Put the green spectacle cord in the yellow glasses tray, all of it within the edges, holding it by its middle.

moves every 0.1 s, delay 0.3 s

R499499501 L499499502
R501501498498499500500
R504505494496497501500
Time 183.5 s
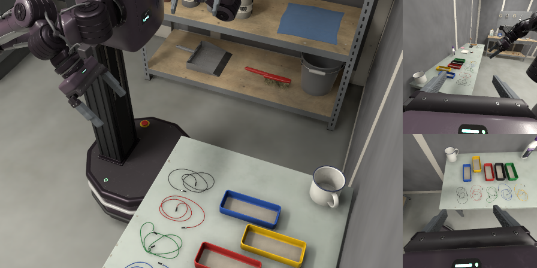C548 R437696446561576476468496405110e342681498 L486678529487521403401504514110e513729621

R508509488493495502500 L500500501
R511512483491493503500
R513515478489492504500
R514518474488491506500
R516521473488490507500
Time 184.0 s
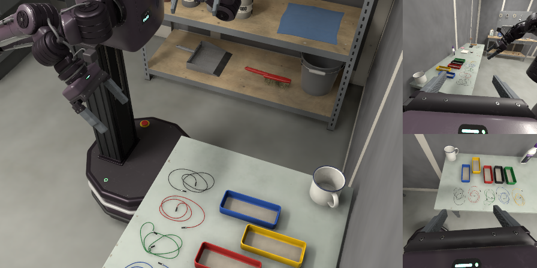C548 R441700441560575474475487404110e343681495 L486678529487521403401504514110e513729621

R517523472489490508460
R516525471490490510460
R516527471492490511460e520490466
R516528471493490512500e524492464
R515529472495491513460e528494463
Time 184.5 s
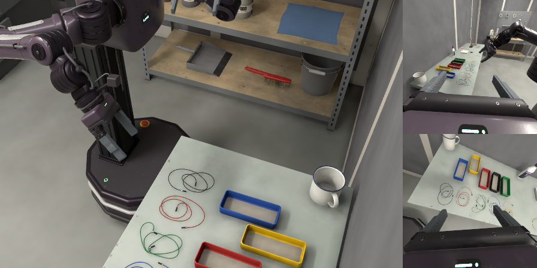C548 R450713425555578469498465406110e349675483 L486678529487521403401504514110e513729621

R514530474497491514460
R513531475498491514460
R512530477500491514460
R510530479502491514460
R509530481504491514460
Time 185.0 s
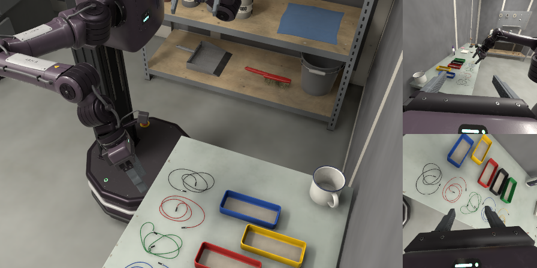C548 R459730410540587472524460411070e366672464 L486678529487521403401504514110e513729621

R508529483505492514470
R506524488504493511500
R503516493503495508500
R501510496503496506500
R502510498503497505500
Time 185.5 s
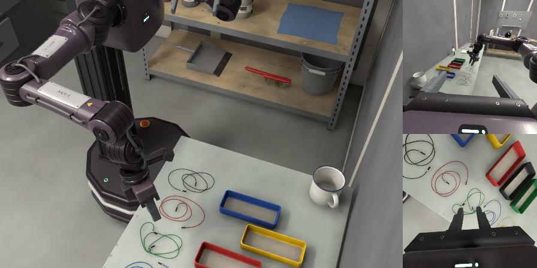C548 R465746399521596484547475415030e388679450 L486679528487521403401504514110e513729621

R502511497503497505500e521504494 Le499501499
R502514496504496505500e525498494 Le499501499
R502515495505495507500e532494493 Le499502499
R501516495505494508500e535494494
R500513496504495506500e531496496
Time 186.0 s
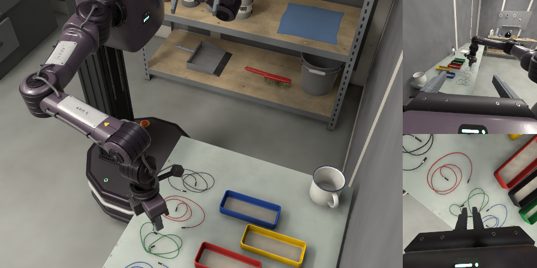C548 R466753397511599492555487418012e400682447 L486678529487521403401504514110e513729621

R499510498503497505500e525498499
R498507500502498504500e520499499
R499503501e512500501
hold
R499499502500500500500
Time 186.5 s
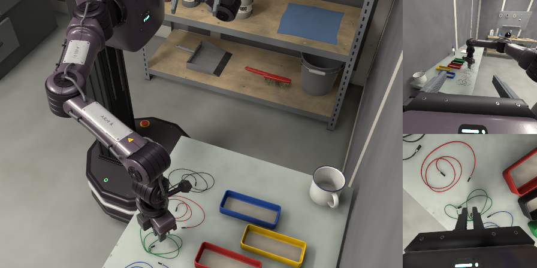C548 R466761394500600499562499422012e414680445 L486679529487521403401504514110e513729621

hold
hold
R500499501
hold
R498501502
R497503502500501500500
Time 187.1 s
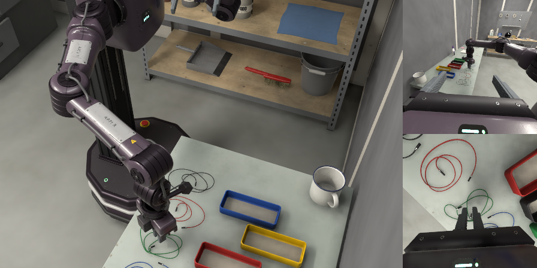C548 R466761394500600500562500422012e415680445 L486678529487521403401504514110e512729621

R496503502500502500500
R496503501
R496504501500502500500
R497504502e503498500 Le500501499
R498504502e503497501
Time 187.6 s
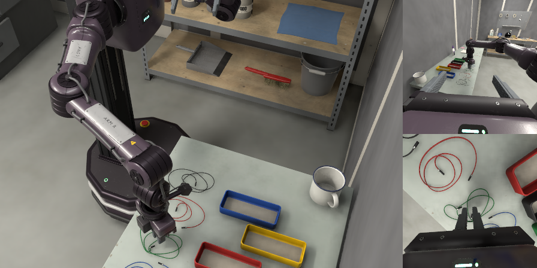C548 R465763394500600500561500421012e414680445 L486678529487521403401504514110e512729621

R499504501
R500504501
R499504502
R499505502
R499499501
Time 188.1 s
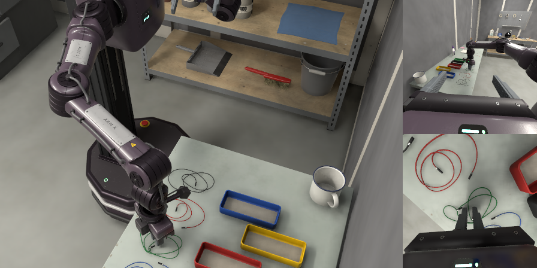C548 R464766394500600500560500420012e414680445 L486678529487521403401504514110e512729621

hold
R500499501
hold
hold
hold
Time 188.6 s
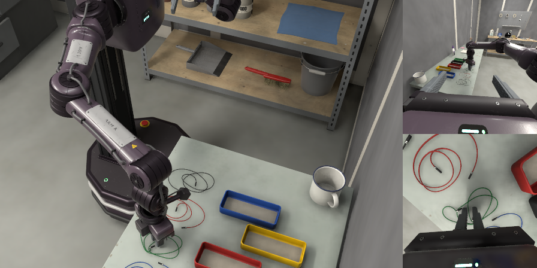C548 R464766394500600500560500420012e414680445 L486678529487521403401504514110e512729621

hold
R499500502
R499501502500500500488
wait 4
R499502501
R500501500
